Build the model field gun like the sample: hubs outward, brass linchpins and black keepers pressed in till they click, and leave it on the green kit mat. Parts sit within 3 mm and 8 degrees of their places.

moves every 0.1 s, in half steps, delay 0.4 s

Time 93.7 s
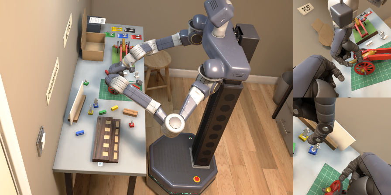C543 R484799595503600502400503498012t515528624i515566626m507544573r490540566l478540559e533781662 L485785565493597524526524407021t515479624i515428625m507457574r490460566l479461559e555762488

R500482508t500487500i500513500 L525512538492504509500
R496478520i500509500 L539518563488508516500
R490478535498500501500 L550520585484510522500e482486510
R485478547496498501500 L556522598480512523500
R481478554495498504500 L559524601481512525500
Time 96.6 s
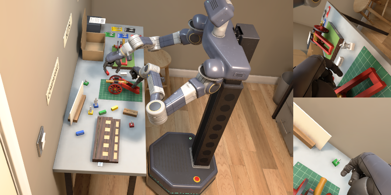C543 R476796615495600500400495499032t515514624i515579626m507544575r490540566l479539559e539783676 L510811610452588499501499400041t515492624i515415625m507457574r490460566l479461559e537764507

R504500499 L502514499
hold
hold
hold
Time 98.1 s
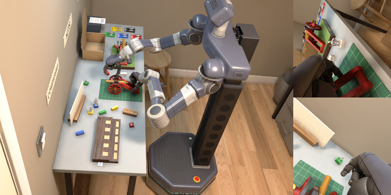C543 R477800614495600499400495500032t515514624i515579626m507544575r490540566l479539559e541786675 L510820610452588498502499400030t515485624i515423625m507457574r490460566l479461559e540770508

Lt503466490i505536488r500500497l501500497
L502498499t504462488i506538486m500500497
Lt504460486i505539484m500500497r500500497l501499497
Lm500500497r500500497
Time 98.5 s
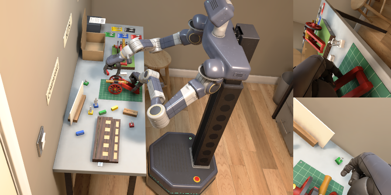C543 R477800614495600499400495500032t515514624i515579626m507544575r490540566l479539559e541786675 L510820610452588498502499400027t515483624i515425625m507457574r490460566l479461559e540770508

Li506538485m500500497l500500498
Lt503461486m500500497r500500497l500500498
hold
Lm500500497r500499497l500499498
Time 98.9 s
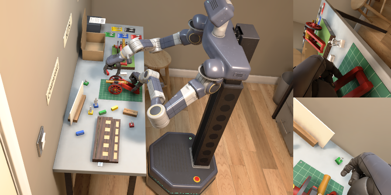C543 R477800614495600499400495500032t515514624i515579626m507544575r490540566l479539559e541786675 L510820610452588498502499400025t516482624i515427625m507457569r490460562l479460556e540770508

hold
hold
L504500501m500499498r500499499l500499499
hold
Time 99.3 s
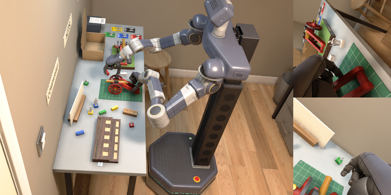C543 R477800614495600499400495500032t515514624i515579626m507544575r490540566l479539559e541786675 L510819610452587498502499400025t516481624i517426625m507456566r490460558l479460553e540770508

hold
Lr499499499
hold
R501504504501500502500 L502502499
R502514508 L502508499
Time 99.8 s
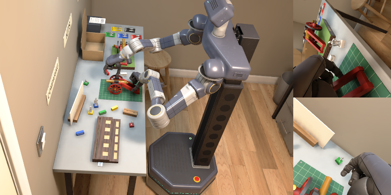C543 R477800614495600499400495500032t515514624i515579626m507544575r490540566l479539559e541786675 L510819610452587499502499400025t516481624i517426625m507456563r490458557l478458551e540771508

R504520507501502502500 L503510501
R503524503
R501524502 L500508500
R499532503 Lt505461486m500499500r500499499
R499536503
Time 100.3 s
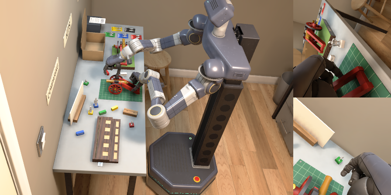C543 R477801615494600500400494500032t515514624i515579626m507544575r490540566l479539559e542787676 L510820610451587499502500400025t515481624i517426625m507455563r490458556l478458551e540771508

hold
R501528502
R501516502t500499502
R501504502e500500506
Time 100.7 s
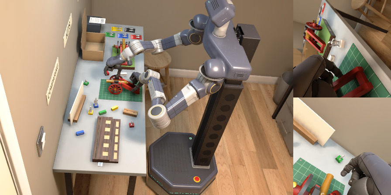C543 R477803615493600499400493501032t515514624i515579626m507544575r490540566l479539559e543788676 L510820610451587499502500400025t515481624i516426625m507455563r490457556l478458551e540771508

R501492502e498494507
R501482491e491492497
R503478470e480486481
R501484458t500500499
